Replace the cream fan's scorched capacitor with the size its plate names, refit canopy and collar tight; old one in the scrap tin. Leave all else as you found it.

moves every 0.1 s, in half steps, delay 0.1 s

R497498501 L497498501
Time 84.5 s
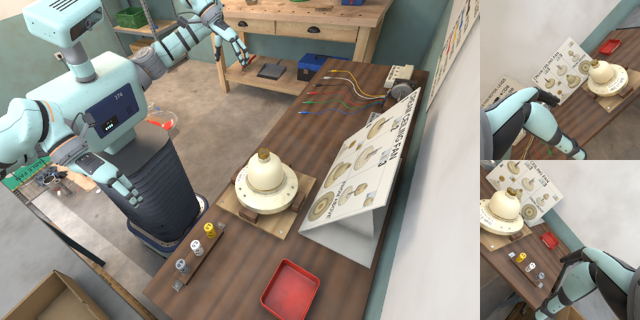C547 R421597332500600500585500447081t513490603i518589604m503590605e336573315 L482579437500600500415500553081t513510603i518411604m503410605e463569516

B504502502
B516507505
R504498502 B530514510
B540519514
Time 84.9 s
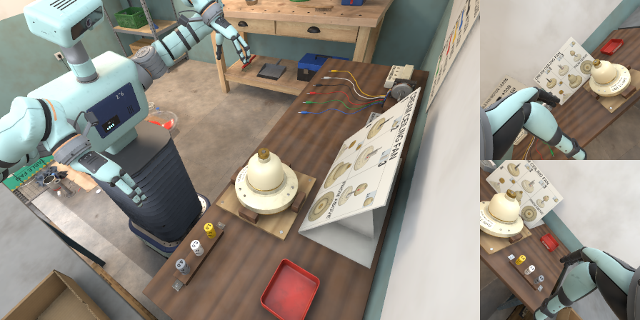C547 R426596332501600500586499448081t513490603i518589604m503590605e340573314 L485578438501600500414501552081t513510603i518411604m503410605e466569516

L519506503 B546522516
B547522517
B542519515
B532515511
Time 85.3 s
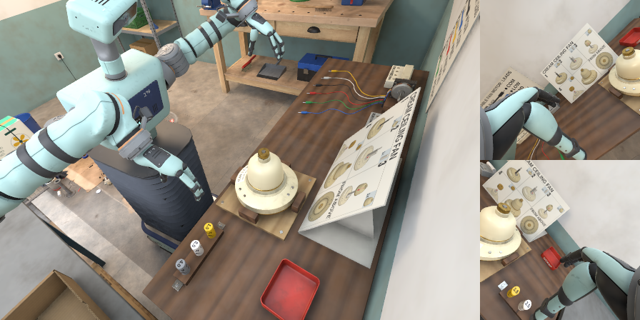C547 R457597333499600500588501453081t513490603i518589604m503590605e368573312 L511580442499600500412499547081t513510603i518411604m503410605e484569520

B518509506
hold
hold
hold
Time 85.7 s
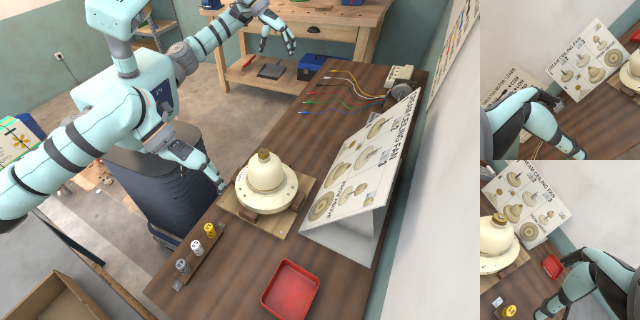C547 R465596335500600500589500454081t513490603i518589604m503590605e379573311 L517579445500600500411500546081t513510603i518411604m503410605e492568522

hold
hold
hold
hold
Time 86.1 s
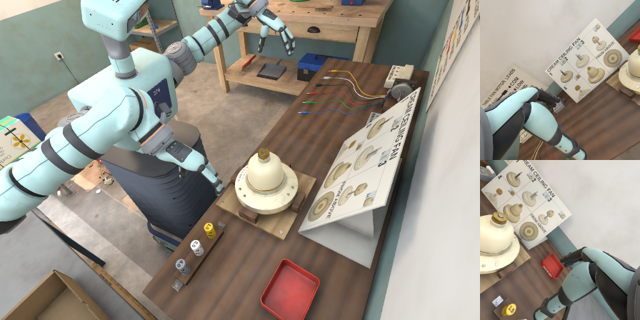C547 R465597334500600500589500454081t513490603i518589604m503590605e380573311 L517579444500600500411500546081t513510603i518411604m503410605e492569522

hold
hold
hold
hold
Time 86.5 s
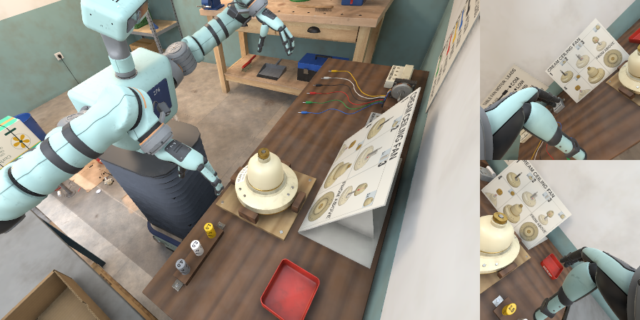C547 R464596335500600500589500454081t513490603i518589604m503590605e380573311 L516579444500600500411500546081t513510603i518411604m503410605e492569522

Ri501500500
Rm501500500
Ri502500500m502500500
hold
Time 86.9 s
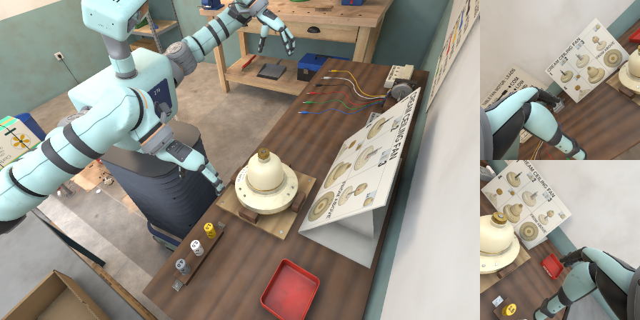C547 R464597335500600500589500454081t513490603i519589604m504590605e380573311 L517579444500600500411500546081t513510603i518411604m503410605e492569522

hold
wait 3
R508498511500506500500t500505501i500492501m500494500
R518500521500514500500t500511501i500486501m500489500
R530502532500520500500t500512501i500487501m500488500
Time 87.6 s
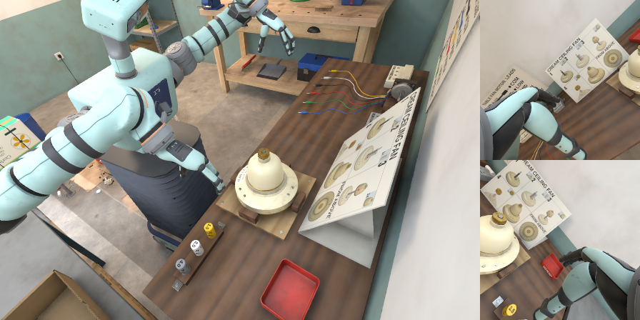C547 R465597335500600500588500452081t513491604i520587605m505588605e381573311 L517579444500600500411500546081t513510603i518411604m503410605e492569522

R540502540500524500500t500512500i500490500m500488500
R546504545498528499500t500504500i500496500m500495500
R546504550498532499500t500505500i500497500m500495500
R548504551500532500500t500505500i500499500m500498500e583476540
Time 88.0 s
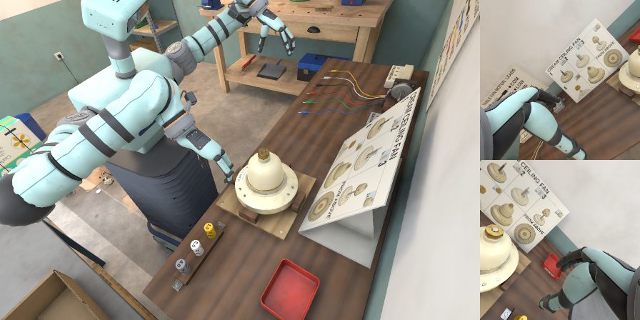C547 R474598343500600500578500437056t513504605i520572606m505574605e396571315 L517579444500600500411500546081t513510603i518411604m503410605e492569522

R548504551500532500500t501517499i500493500m500492499e577472546
R546504550499532497500t500501500i500501500m500499500e573466555
R543504546499532497500t500498500i500501500m500499500e564462559
R537502538498530499500m500502500e552468555
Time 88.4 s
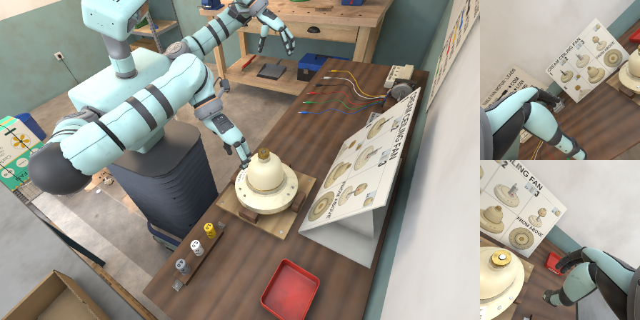C547 R485600354499600500559501420042t513514604i520568606m505569605e413564325 L517579444500600500411500546081t513510603i518411604m503410605e492569522

R528500529498530499500e545476551
R522502523501532498500e539478550
R520502522501530498500t500499500e534486546
R524508527500520500500e539498546
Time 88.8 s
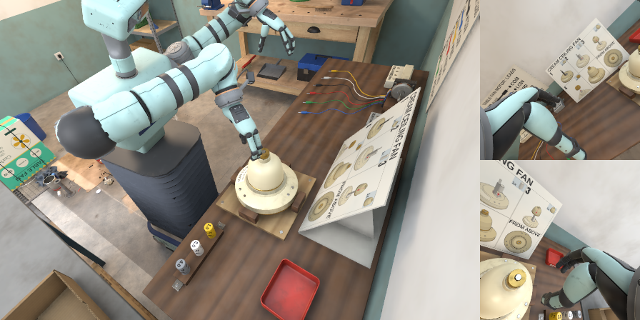C547 R492601362499600500538500407050t513509605i520571606m505571605e424557337 L517579445500600500411500546081t513510603i518411604m503410605e492569522

R531512530500510500500e537502545
R528518529
R522520523499500497500
R510518512
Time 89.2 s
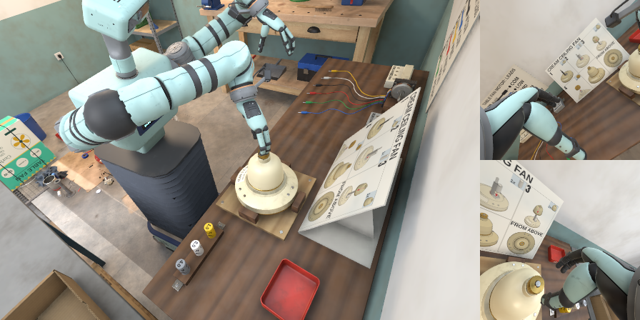C547 R499604368499600500528500404050t513508605i520571606m505571605e431557347 L517579445500600500411500546081t513510603i518411604m503410605e492569522

R500516504
R497508501
hold
hold
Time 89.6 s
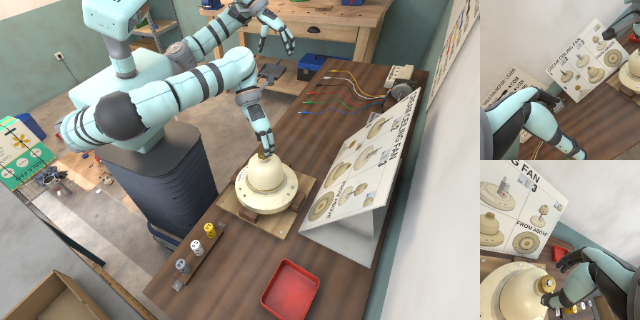C547 R501608370500600500528500404050t513508605i520571606m505571605e433559348 L517579445500600500411500546081t513510603i518411604m503410605e492569522

hold
hold
R495496497
R495494497
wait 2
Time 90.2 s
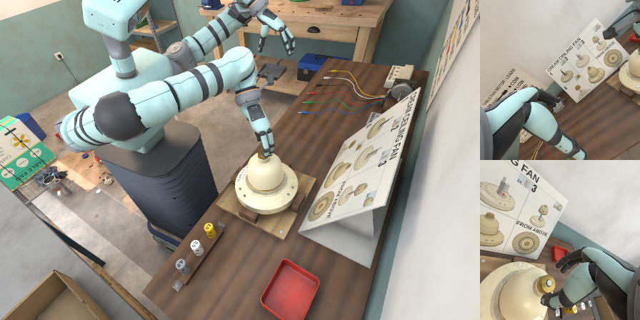C547 R500608370500600500529500404050t513508605i520571606m505571605e433559348 L517579445500600500411500546081t513510603i518411604m503410605e492569522

hold
R496508500t500505500i500496500m500495501
R495518497
R495522497i500496500m500495500
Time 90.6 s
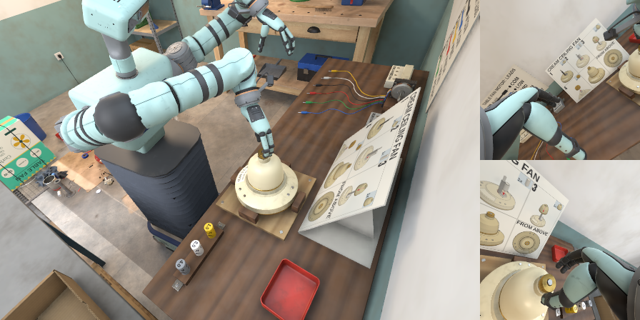C547 R500609370500600500528500404046t513510605i520569606m505569605e433559348 L517579445500600500411500546081t513510603i518411604m503410605e492569522

R495522497t500504500i500495500m500494500
R496516498t500504500i500495500m500494500
R498508499t500504500i500494500m500495500
R497504501t500504500i500494500m500494500
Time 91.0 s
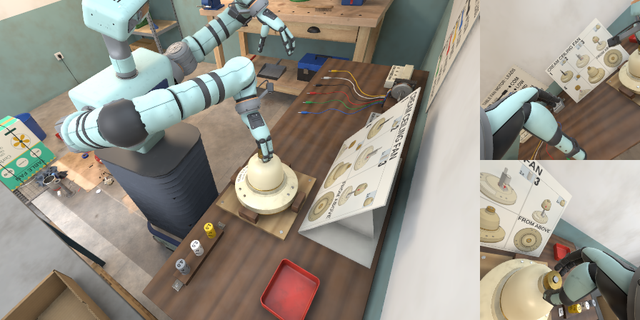C547 R500614369500600500529500404035t513515605i520563606m505562606e434562347 L517579445500600500411500546081t513510603i518411604m503410605e492569522

Rt500504500i500494500m500494500
Rt500505500i500493500m500494500
R496496498t500505500i500499500m500500499
Rt500508499i499495499m500495498
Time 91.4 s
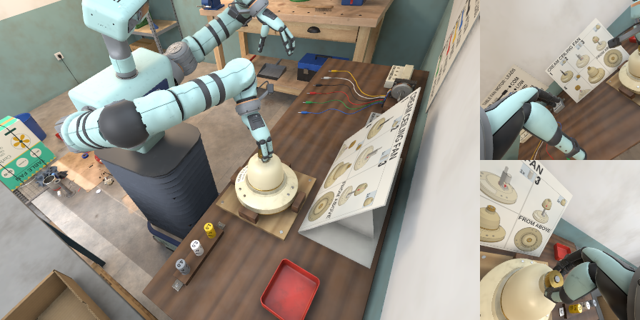C547 R500614369500600500528500404027t513518605i520558606m505557606e434562347 L517579444500600500411500546081t513510603i518411604m503410605e492569522

Rt501523493i498488496m500488495
Rt502528489i498484494m499485494
hold
Rt502528489i498483495m499485494
R496496500500496500500i498484495m500485494
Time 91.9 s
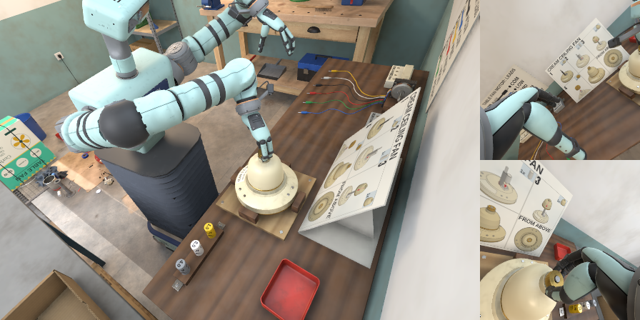C547 R500614369500600500528500404024t513520604i520557605m504556605e434562346 L517579445500600500411500546081t513510603i518411604m503410605e492569522

R496496500500490500500
R496496500500488500500
R496496500500486500500t502532487i497482494m500484493
R496496500501486498500t502535484i497480493m500482492
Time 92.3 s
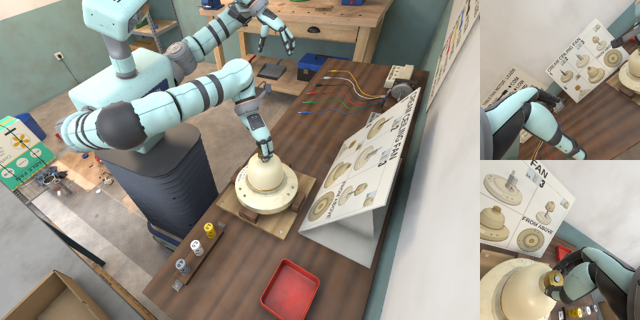C547 R500614369500600499535499406023t514520604i521557606m504556605e433562345 L517579445500600500411500546081t513510603i518411604m503410605e492569522

R497496501503484499500t503538482i497478492m500481491
R496496500502484501500t502535484i497479493m501482492
R496496500500482500500t501529488i496483494m501485493
R497496501500480500500t502533486i495481493m500483493
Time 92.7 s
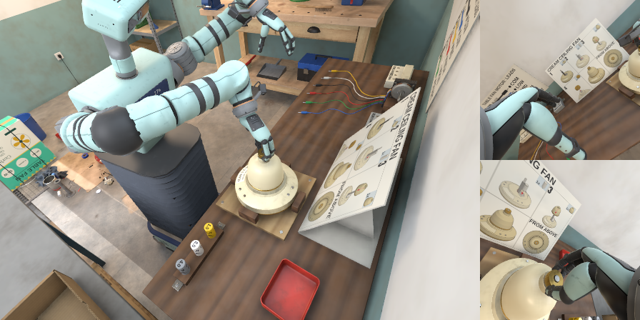C547 R500614369500600500546500411023t513521604i522556606m506556605e432563343 L517579444500600500411500546081t513510603i518411604m503410605e492569522

R497496501500476500500t504536483i496479492m498481491
R497496501500472500500t504538482i497478492m499480491
R496496500502466501500i496478491
R496496500503456499500t504535484i495480492m501482492e479526464
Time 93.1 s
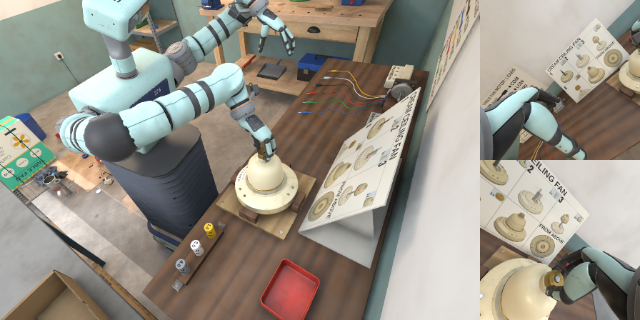C547 R500614369500600499563500422022t512521604i522556606m504556606e429564339 L517579445500600500411500546081t513510603i518411604m503410605e492569522

R496496500503446499500t504536483i495479492m500481491
R496496500500432500500t505538481i497478491
R495496502500422500500
R495496502502426501500
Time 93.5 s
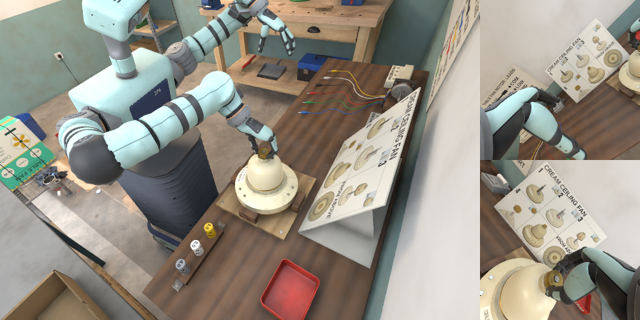C547 R500614369500600499591500458023t512521604i521556606m507556606e423568330 L517579444500600500411500546081t513510603i518411604m503410605e492569522

R495498502502434501500t505538482m497479490
R495496502502448501500
R495496502502464501500
R495496502502480501500t508538482
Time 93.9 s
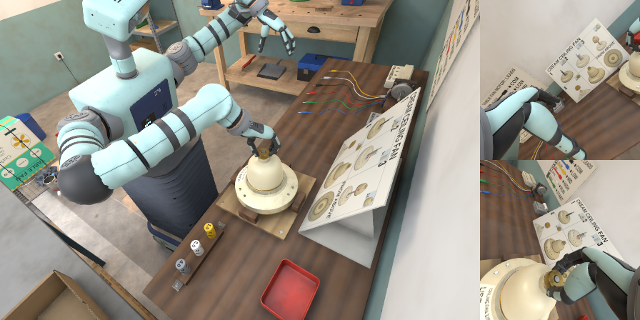C547 R500614369500600499600500502023t510521604i522556606m509557606e417574324 L517579444500600500411500546081t513510603i518411604m503410605e492569522

hold
hold
R496496503t507530488i496484494m496482492
R499494502t502511498i498494499m498494499
R504494502t500499500i500501500m500501500
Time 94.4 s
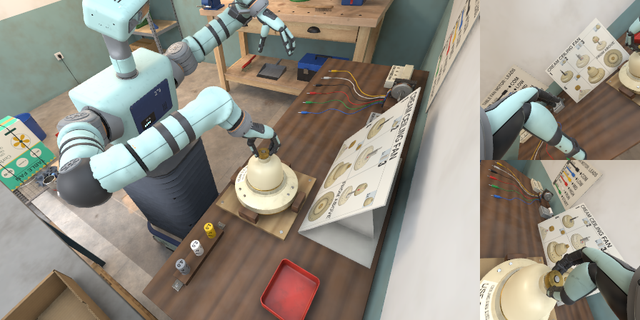C547 R501614369500600500600500507023t511521604i522556605m509557606e417575323 L517579444500600500411500546081t513510603i518411604m503410605e492569522

R509494500500502500500i500502500m501502500
R515496492500506500500t500500499i500503500m501503500
R520496484500508500500t501501499i500503500m501503500
R523496483500510500500t500501499i500505500m500505500
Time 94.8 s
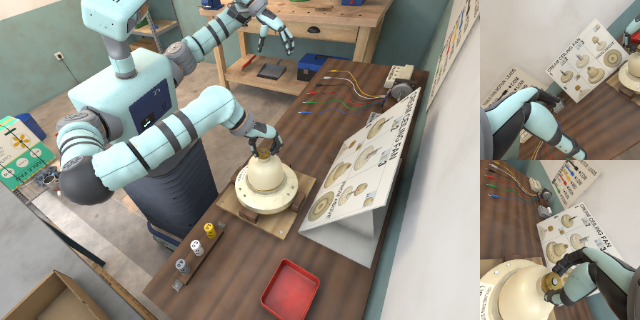C547 R502614369500600500600500506033t511513605i522558606m509558606e418575324 L516579444500600500411500546081t513510603i518411604m503410605e492569522

R523496487500510500500t502501499i499508499m498507499
R524496497500510500500t503504500i499506500m497506500
R526496507498510499500t504506500m497503500
R522496514498510499500t506509500i499501500
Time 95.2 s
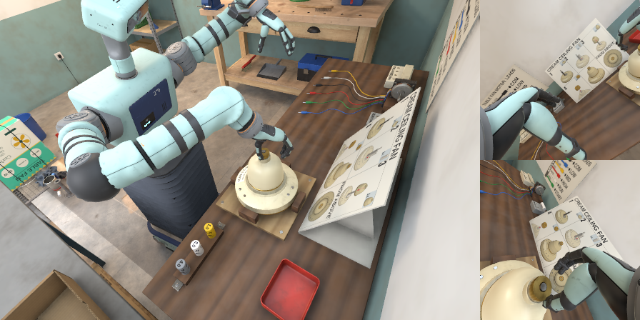C547 R507614366499600500600501499046t508506604i521565605m508565605e421575326 L517579444500600500411500546081t513510603i518411604m503410605e492569522

R514496521500512500500t509510501
R502496526501512498500t512508501
R490498527501512498500t513503501
R480498521500512500500t511497501
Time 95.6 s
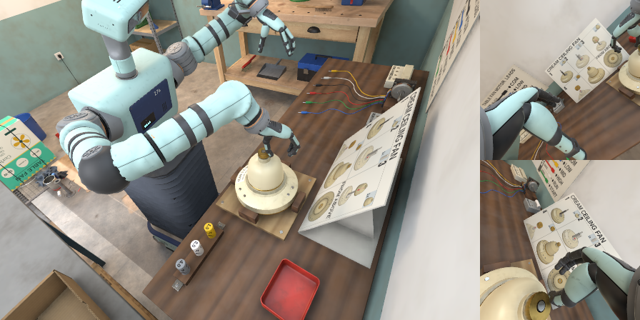C547 R511613368500600500600500491034t508520604i520566605m506566606e425574330 L517579444500600500411500546081t513510603i518411604m503410605e492569522

R471498512500512500500t507494501
R470500502500510500500t503491501
R472500494500510500500t499490501
R476498485500510500500t496489501
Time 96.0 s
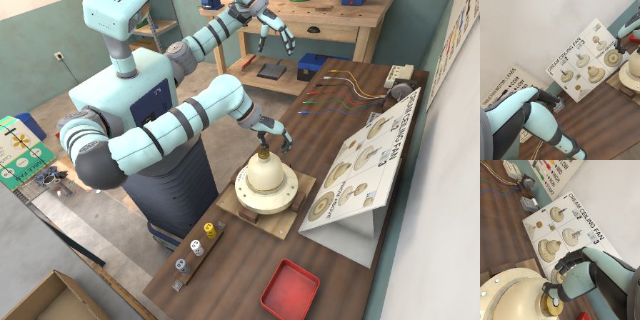C547 R507613372500600500599500484033t521521604i520566605m506566606e424572329 L517579445500600500411500546081t513510603i518411604m503410605e492569522

R482496479500510500500t495492500e491506491
R490496476500510500500t494495500
R498498474500510500500t493498500
R507498474499510502500t492502499
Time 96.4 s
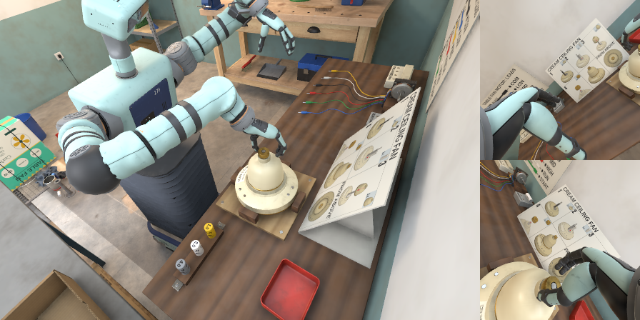C547 R503613368501600500597499476046t519508605i520566605m506566606e421572327 L517579445500600500411500546081t513510603i518411604m503410605e492569522

R514498478499510502500t491505499
R521498486500510500500t493509499
R525498495501510498500t496511500
R524496506500510500500t501511500
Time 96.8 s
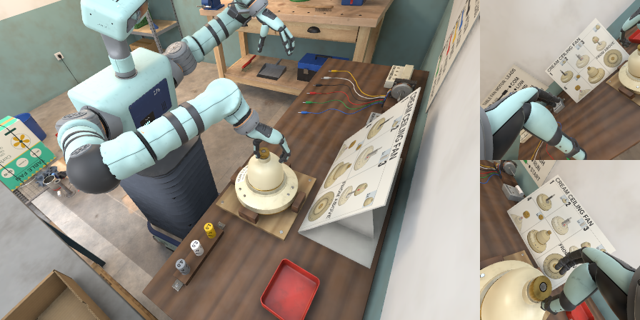C547 R506613364500600500595500469049t508505604i520566605m506566606e422572328 L517579444500600500411500546081t513510603i518411604m503410605e492569522

R518496512498510499500t505511501
R509496521498510499500t508509501
R497496526500510500500t509505501
R486498526500512500500t510500501
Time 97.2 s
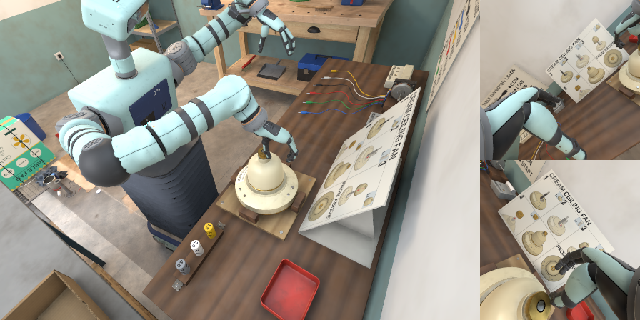C547 R510613365500600500593500462035t505519603i520566605m506566606e426571332 L517579444500600500411500546081t513510603i518411604m503410605e492569522

R477498522501512498500t510494501
R472498514500510500500t508487502
R468500505500510500500t504483502
R469500495500510500500t498480502
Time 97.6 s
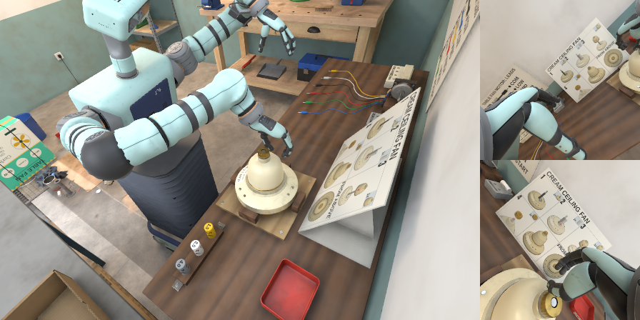C547 R507613369500600500589500455026t519528602i520566605m506566606e426569333 L517579445500600500411500546081t513510603i518411604m503410605e492569522

R473500483500510500500t495482501
R483498477500510500500t494487501
R492498473500510500500t492494500
R502498476500510500500t492499500
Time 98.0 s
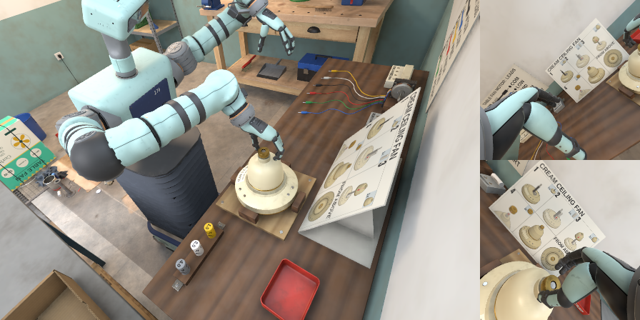C547 R502613367500600500585500448047t519506604i520566605m506566606e424568331 L517579445500600500411500546081t513510603i518411604m503410605e492569522

R509498480500508500500t493503500
R515496485500508500500t496506500
R520496488500510500500t499508500
R522496496498510499500t502511500
